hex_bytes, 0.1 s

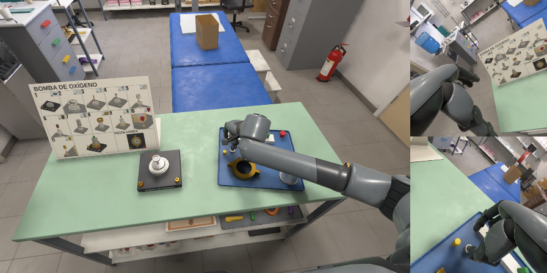R 100 602 470, 0 100 1, -25 -1 97, 17, tips 17 23 123, 26 69 124, 6 43 74, -13 40 66. L -460 223 171, 0 100 -1, 43 -1 -90, 96, tips 17 13 122, 29 -106 123, 6 -107 125, -18 -107 121. Base. Head -8 50. Camera 678, 0 77 64, 100 0 0

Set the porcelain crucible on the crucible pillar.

7798018327FC8087C8C90800800800800800800800800800800800800800800800800800800000800800800800800800800800800800800800800800800800800
